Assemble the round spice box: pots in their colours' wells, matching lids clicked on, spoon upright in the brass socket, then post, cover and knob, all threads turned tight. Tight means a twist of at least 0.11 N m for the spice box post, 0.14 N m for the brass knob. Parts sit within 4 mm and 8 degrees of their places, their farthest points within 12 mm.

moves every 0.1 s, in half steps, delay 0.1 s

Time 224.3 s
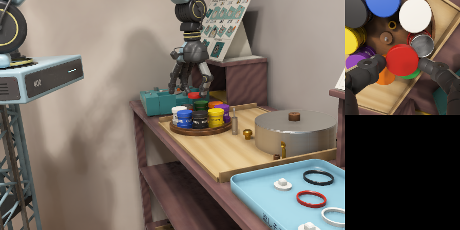C515 R512567581500600500432500573048t500463676i530594676m500534678r470599675e458404539

R461518525500468500500e500504512
R472520515500478500500e505508510
R485520509500488500500e506508509
R492512505500494500500
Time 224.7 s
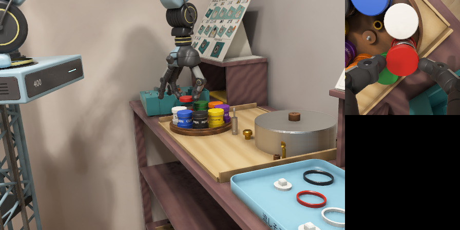C515 R506570585500600501420500559048t500463676i530594676m500534678r470599675e458405542

hold
hold
hold
R502512501
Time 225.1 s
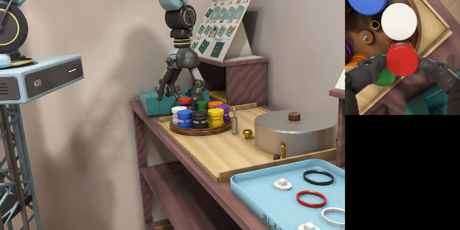C515 R505571586500600501418500557048t500463676i530594676m500534678r470599675e458405542

R503524502
R503530499
R503522499
R498514499
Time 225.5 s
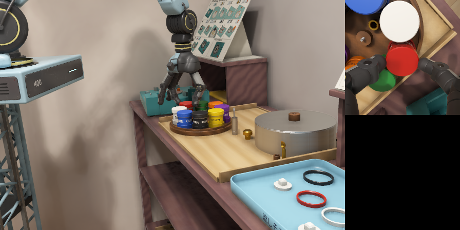C515 R505576586500600500418499557048t500463676i530594676m500534678r470599675e461408544

R500510500
hold
R500508500
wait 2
R498512499t500513497i500501500m500480495
R498516499t500521494i500503499m500470490r500500499
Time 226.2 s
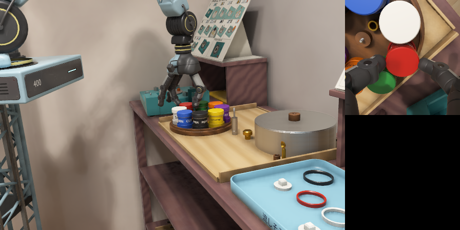C515 R505577586500600500418500557048t500463676i530594676m500534677r470599675e461409545

R498520499t500523493i500501500m500466488
R500522500t500523493r500499500
R498526499t500523493i500499500r500497501
R498526499i500499500r500496502
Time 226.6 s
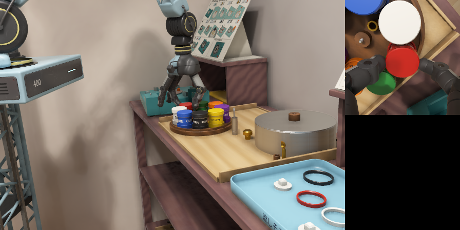C515 R505578586500600501418500557046t500464675i530596676m500533677r470599674e462409545

R498526499
hold
hold
hold
R498512499t500512497m500482496
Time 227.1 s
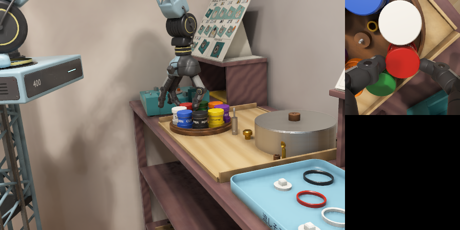C515 R505578586500600501418500557046t500464675i530595676m500534676r470595676e462410545

R498502499t500501500m500499500
R498500499t500499500m500500501
hold
Rm500500499
Rt500499500m500500499
